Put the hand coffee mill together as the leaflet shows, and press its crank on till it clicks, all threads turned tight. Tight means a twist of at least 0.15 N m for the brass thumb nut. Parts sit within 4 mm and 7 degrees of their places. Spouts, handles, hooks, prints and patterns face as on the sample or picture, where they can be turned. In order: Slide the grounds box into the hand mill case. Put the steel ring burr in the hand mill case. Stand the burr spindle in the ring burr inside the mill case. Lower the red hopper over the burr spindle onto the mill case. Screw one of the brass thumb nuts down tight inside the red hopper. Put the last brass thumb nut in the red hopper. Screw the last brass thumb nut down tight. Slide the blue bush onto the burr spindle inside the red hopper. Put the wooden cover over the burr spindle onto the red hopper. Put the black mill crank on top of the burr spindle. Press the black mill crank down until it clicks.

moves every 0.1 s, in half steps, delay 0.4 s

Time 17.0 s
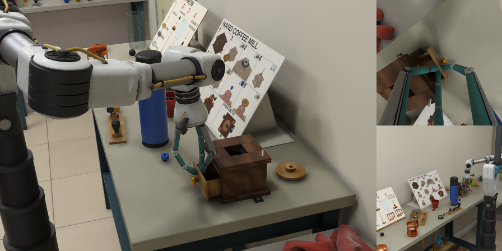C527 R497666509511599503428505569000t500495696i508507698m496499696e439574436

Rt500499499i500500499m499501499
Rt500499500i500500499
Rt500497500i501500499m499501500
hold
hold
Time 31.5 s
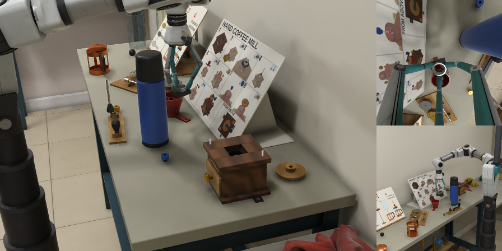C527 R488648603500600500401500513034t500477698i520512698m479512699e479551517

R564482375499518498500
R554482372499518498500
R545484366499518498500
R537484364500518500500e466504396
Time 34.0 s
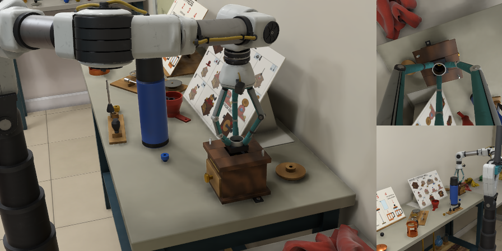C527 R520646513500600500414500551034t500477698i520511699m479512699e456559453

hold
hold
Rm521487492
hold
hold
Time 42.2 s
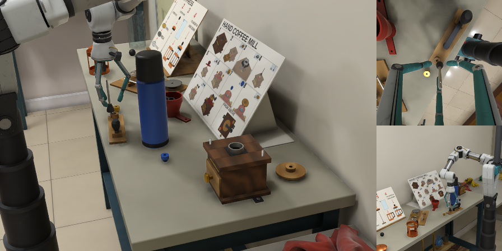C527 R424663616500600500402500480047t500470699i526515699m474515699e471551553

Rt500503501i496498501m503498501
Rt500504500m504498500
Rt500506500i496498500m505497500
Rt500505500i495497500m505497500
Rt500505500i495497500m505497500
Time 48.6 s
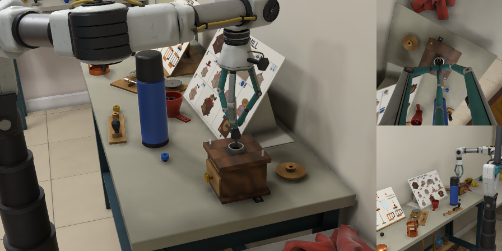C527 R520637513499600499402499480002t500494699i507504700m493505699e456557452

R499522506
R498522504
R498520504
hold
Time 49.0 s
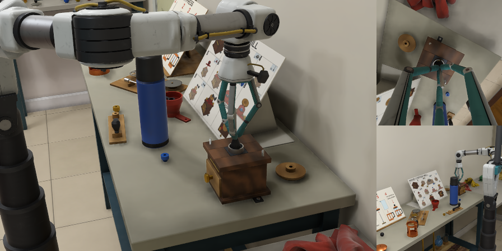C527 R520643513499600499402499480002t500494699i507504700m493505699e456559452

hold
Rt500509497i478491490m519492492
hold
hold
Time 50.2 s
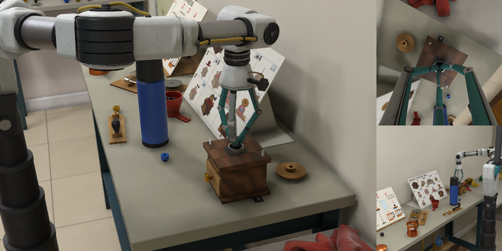C527 R520647514499600499402499480006t500493699i509505700m491505700e457560453

R497410502t500483501i514508500m486508500e494472499
R495408503t500483501i514508500m485508500e497472502
R491408516498498501500t500483500i515508500m485508500
R487414534498494501500t500483500i515508500m485508500
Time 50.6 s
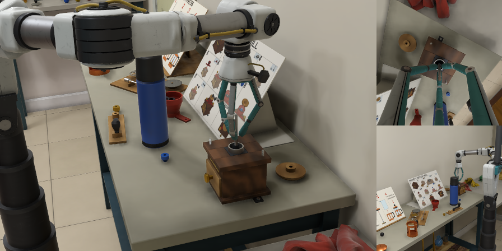C527 R520641514500600499402499480018t500486699i514508700m487508700e457559453

R478446569500486500500t500483500i515509500m485509500
R469484602500480500500t500487500i512507500m488507500
R461518625500474500500
R456532636500472500500
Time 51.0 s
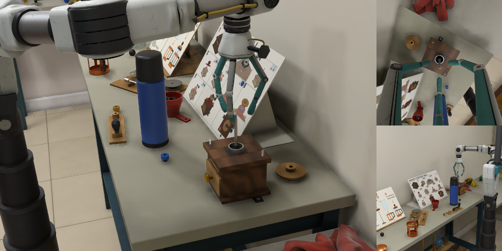C527 R520627515499600499402499480062t500462700i532519700m468519699e456554453

R456536639501472502500e544492569
R454536637503474500500e544492577
R453536635503474500500e543492582
R450536635502474499500e541496586
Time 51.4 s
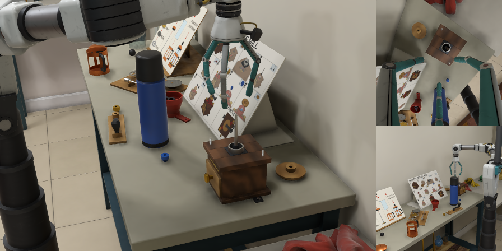C527 R515624530499600499405499469094t500447700i546527700m454527699e460551460

R448536634502472499500e539500590
R445536634502472499500e537504594
R444534632503472500500e533504599
R443536631503472500500
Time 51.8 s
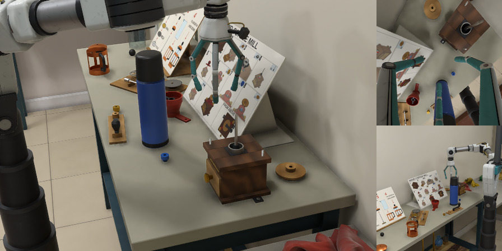C527 R509630552499600499411499455094t500447700i546527700m454527699e468549473

R440536630502472499500
R437536630502472499500
R434534629502472499500
R433536628502474499500
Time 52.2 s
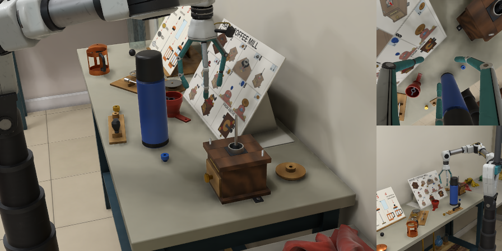C527 R499637577499600499420499440094t500447700i546527700m454527699e476548493

R432536626502474499500
R431536624502474499500e500522615
R430538623503472500500e493520612
R433542613503474500500e490526607
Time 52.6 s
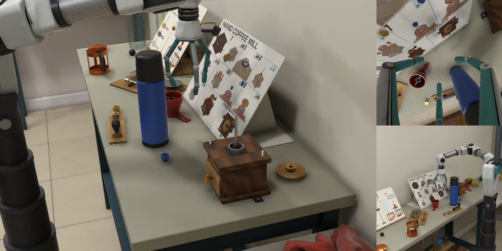C527 R491642595500600499429499430094t500447700i546527700m454527699e478550507

R448548586502480499500
R466546553
R483534524
hold
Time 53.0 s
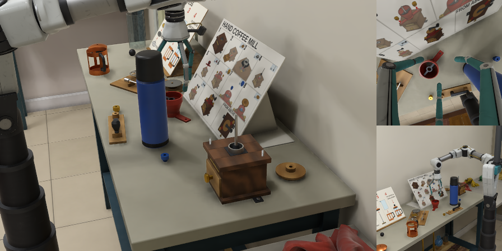C527 R479650617500600500442500419094t500447700i546527700m454527699e478554532

hold
hold
hold
hold
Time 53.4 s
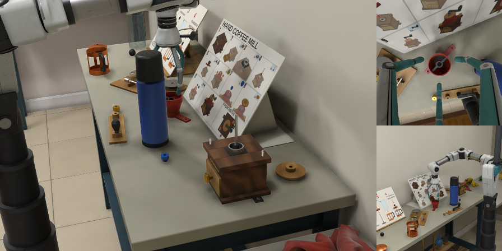C527 R475656624500600500446500416094t500447700i546527700m454527699e477557539

hold
R496512501500498500500
R494526499
R494538499498498501500
R497542500
R497534500
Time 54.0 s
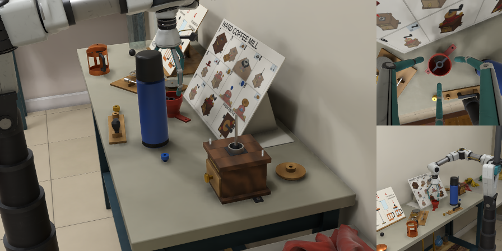C527 R475656624500600500446501416094t500447700i546527700m454527699e477558538

R496524501
R496512501
hold
hold
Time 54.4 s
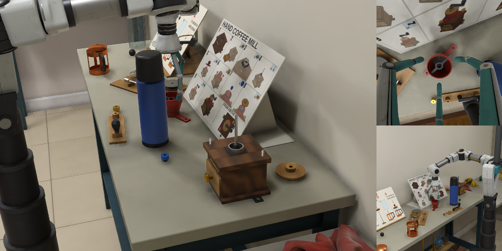C527 R475662624500600500446500416094t500447700i546527700m454527699e477562540

hold
hold
hold
Rt500505500i496498500m504497500
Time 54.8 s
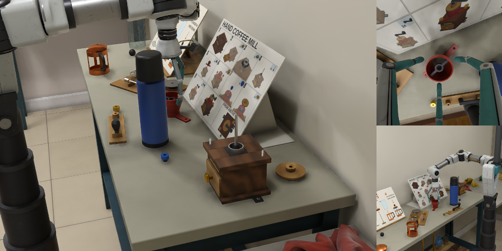C527 R475665624500600500446500416094t500447700i546527700m454527699e477563540

hold
Rt500505500i496498500m504497500
Rt500505500i496498500m504498500
Rt500505500i496497500m505498500
Rt500505500i496497500m505498500
Rt500505500i496497500m504498500
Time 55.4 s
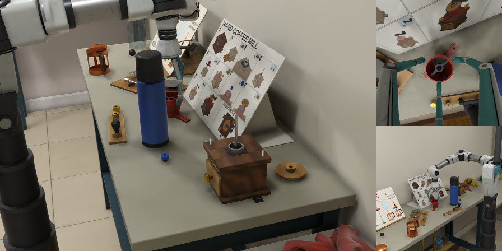C527 R475665624500600500446500416086t500451700i543525700m457524699e477563540

Rt500501500i495498500m500499500
Ri499500500m500499500
Rt500511498i487492498m514492498
Rt500523495i474485493m528484493
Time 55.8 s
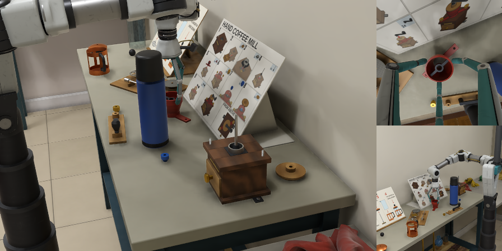C527 R475665624500600500446500416075t500457700i537522700m461522700e477563540

Rt500530493i464479489m538479489
R497488500m537478489
R497470500m536477489
R500438497
R506404491
R517382476500498500500
R532376455500496500500
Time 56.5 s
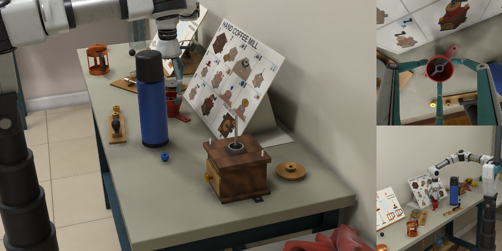C527 R475664624500600500446500416071t500460699i536521699m463523699e477562539

R546388433500492500500
R561404416500490500500
R568420401500490500500e501464397
R568430391500490500500
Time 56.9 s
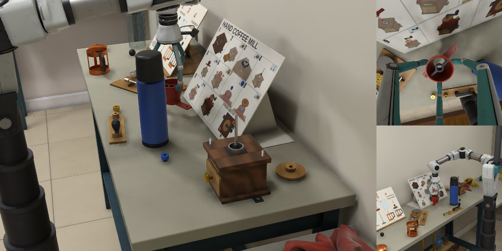C527 R477650621500600500447500415071t500460699i536521699m463523699e478556536

R565438384498490501500
R560442380498490501500
R556446378497490500500
R552450376499488498500
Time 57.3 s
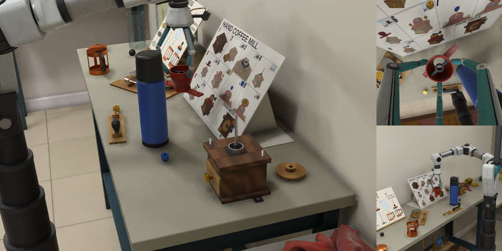C527 R487635608500600501451500413071t500460699i536521699m463523699e478549522

R548452373499488498500
R546456370500488500500e472500390
R543458367500490500500e467500394
R540462365498490501500
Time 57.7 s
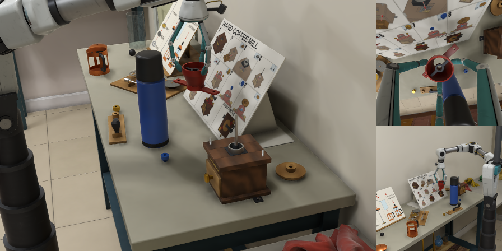C527 R498625586500600500457500410071t500460699i536521699m463523699e476545499

R537462364497490500500t500527494m536476489
R536464363497488500500
R534464364499488498500
R534468364500488500500
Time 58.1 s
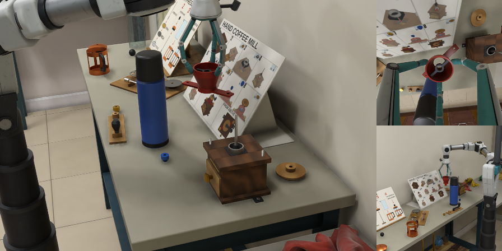C527 R505620567500600501462501407070t500460699i536521699m463523699e473545486

R534468364500490500500e454516420
R534468364500490500500
R531478371497490500500
R527498386497490500500
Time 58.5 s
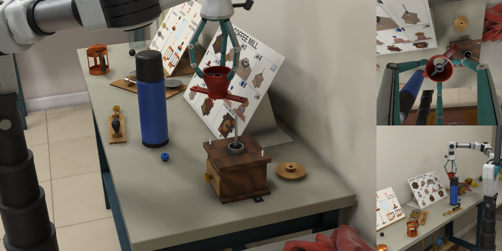C527 R512614542500600501469501405070t500460699i536521699m463522699e464548467

R520526413497492500500
R512550450
R503562480
R498562497
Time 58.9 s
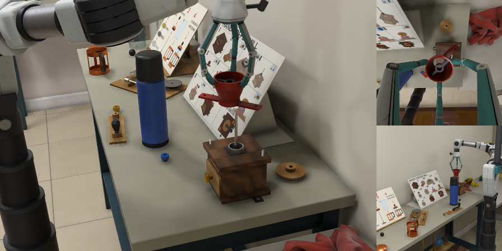C527 R517611523500600501474501403070t500460699i536521699m463522699e459550458

R497548502
hold
hold
hold
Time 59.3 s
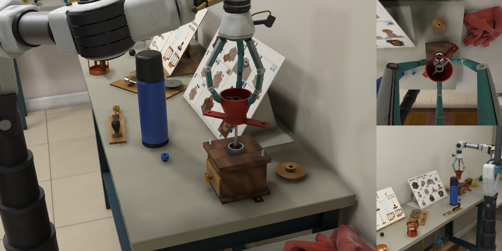C527 R520619514500600500477500403070t500460699i536521699m463522699e456554453

hold
hold
hold
R496496501m535475489
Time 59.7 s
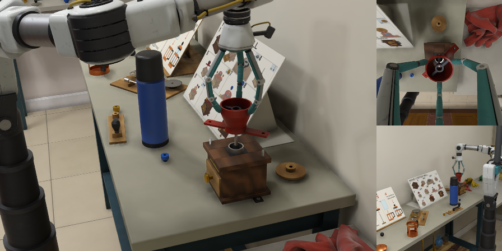C527 R520624514500600500477500403070t500460699i536521699m463522699e456556452

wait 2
R497512502
R497526502500498500500
R495540503498498501500
R497544502498496501500e504508502
R497538502m536477488e500504500
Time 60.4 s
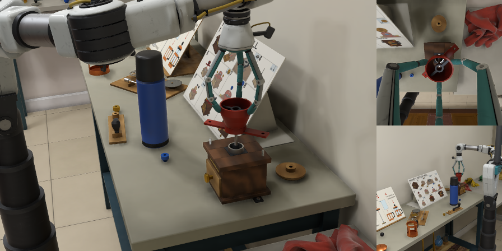C527 R520624514500600500476500403070t500460699i535521699m463522699e456557452

R496534501
R494528502
R494524502
R497524502
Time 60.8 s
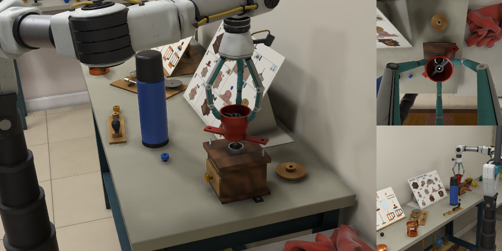C527 R520629514499600499477499403070t500460699i535521699m463522699e456558452

R495522503
R495516503
hold
hold
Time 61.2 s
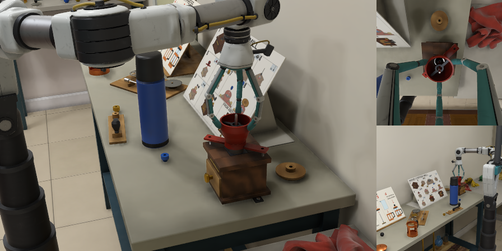C527 R520636514499600499478499402070t500460699i535521699m463522699e456559452

hold
Rt500514498i482489496m518487496
Rt500501500i499500500m500500501
R496498501t500499500i501501500m499500500
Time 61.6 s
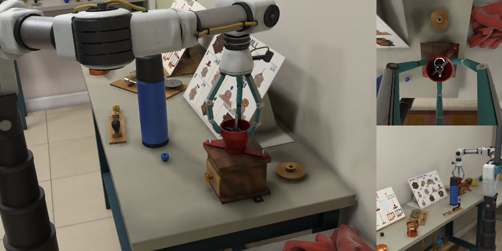C527 R520638514499600499478499402070t500460699i536521699m463522699e456559453

Rt500499500i501501500m499500500
Rt500498500i501500500m498500500
Rt500498500i501501500m498501500
Rt500493500i505503500m494503500
Rm496502500
hold
Ri501500500
R497486502t500500501
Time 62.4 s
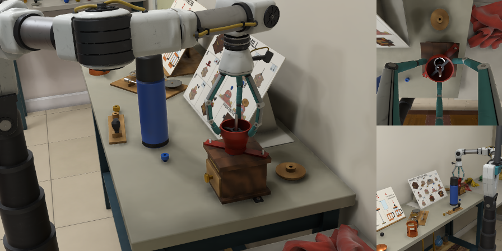C527 R520639514499600499478499402077t500456699i539523699m461524699e456559453

R497468502
R495452521
R492446552500498500500
R489456588500494500500
R488476618500492500500
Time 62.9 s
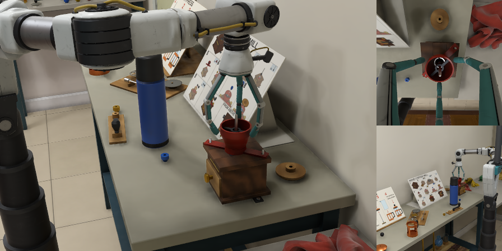C527 R520638514499600499478499402088t500450699i543525699m457526699e456559453

R485494635500490500500e551474579
R483506644500490500500e553482585
R485508645500490500500e551482594
R483510644500490500500
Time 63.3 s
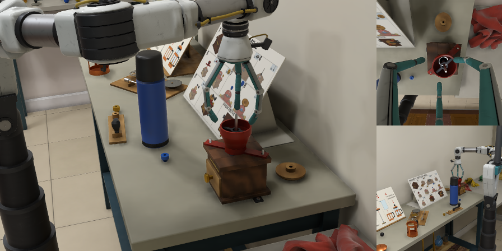C527 R519631520499600499479499402087t500450700i543525699m457526699e459557456

R482512645502490499500
R478512643502490499500
R470514641502490499500
R461516640502490499500e530500601
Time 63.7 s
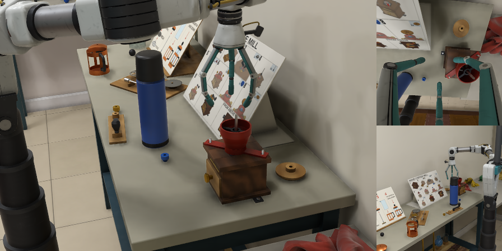C527 R517631545499600499486499401087t500450700i543525699m457526699e470552474

R450520635502490499500e525502602
R441522632502490499500e519502597
R428526624502488499500e514506590
R418528616502488499500
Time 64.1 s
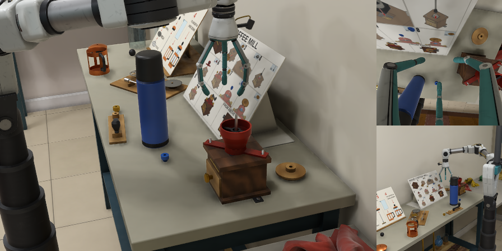C527 R515633565499600499490499400087t500450700i543525699m457526699e475552487

R408530609502488499500
R398532598503490500500
R389534590503490500500
R384534579501490502500
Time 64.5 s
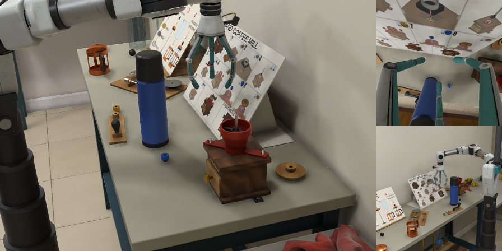C527 R505638589500600499497499400087t500450700i543525699m457526699e479552508

R376536570500490500500
R373538562500490500500e494504565
R369538557502490499500e493506566
R369538553502490499500e491510567
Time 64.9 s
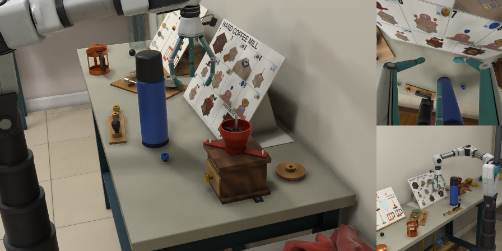C527 R489644605500600500503500400087t500450700i543525699m457526699e479553520

R368538551500490500500e488514574
R368538551501490502500e485518579
R368538551500490500500e479516585
R368540551501490502500e474520589
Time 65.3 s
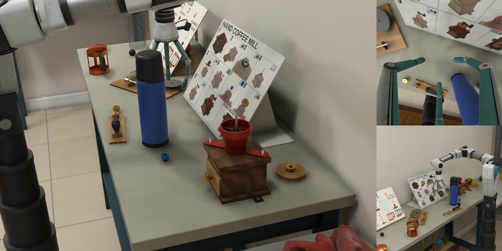C527 R472649614500600500508500400087t500450700i543525699m457526699e478554529

R369540550500492500500
R374542550500492500500
R393546543502492499500
R426550530
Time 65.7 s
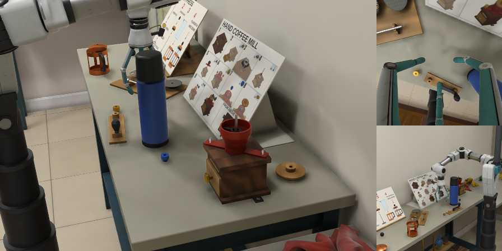C527 R451656623500600500513500401087t500450700i543525699m457526699e476556542

R458542517
R483526507
hold
R497502500
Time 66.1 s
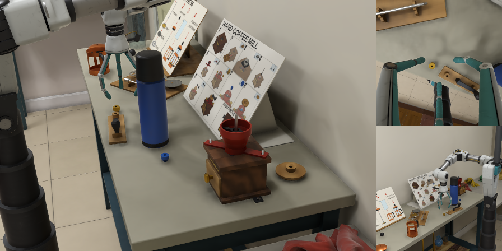C527 R429664631501600500519500402087t500450700i543525699m457526699e469560560

hold
hold
hold
hold
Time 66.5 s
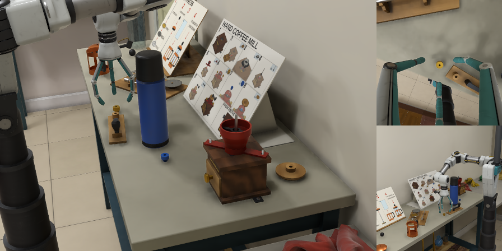C527 R426668633500600500519500402087t500450700i543525699m457526699e469563562

R497500500
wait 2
R499512498498500501500t500505500i495497500m505497500
R499526498t500511500i490494500m509494500
R499538498t500506499i493496499m507495499
R497540500t500519496i476486495m524486495
R496534501t500503500i498499500m502499500
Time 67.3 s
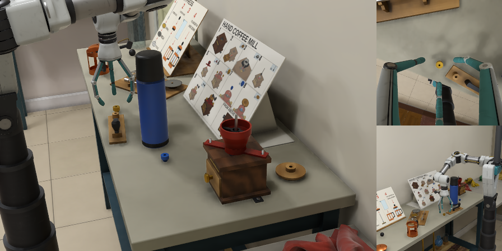C527 R426669633500600501520500402087t500450700i543525699m457525699e469563562

R497524502t500511499i488493499m512493499
R497514500t500493502i510506503m490505503
Ri507504501
Rm491505501
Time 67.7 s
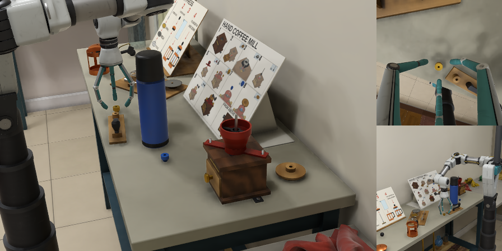C527 R426674632500600500520500402046t500468697i524514697m476514697e469567563

hold
hold
hold
Rt500506500i495497500m505498500
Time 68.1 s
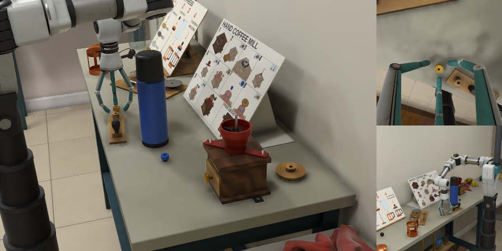C527 R426677632500600500519500402059t500463699i530518699m469517700e468568563

Rt500511500i490495500m510495500
Rt500512500i490494500m510494500
Rt500512500i490494500m510494500
Rt500512500i490494500m510494500
Rt500502500i495497500m506497500
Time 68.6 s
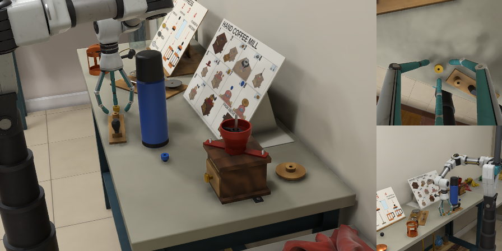C527 R426677632500600500520500402058t500465700i531518699m469518699e468568563

Rt500506498i493496498m507496498
Rt500503500i499499500m501499500
Rt500502500i498499500m502499500
Rt500507497i489494496m511493496
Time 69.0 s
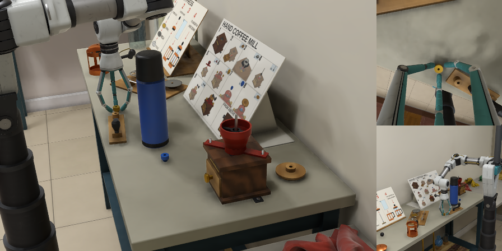C527 R426677632500600500520500402026t500482700i517510699m483510699e468568563

Rt500514494i479488491m521488491
Rt500517494i477487490m523487490
R497488502i478488491
R498470501t500515495
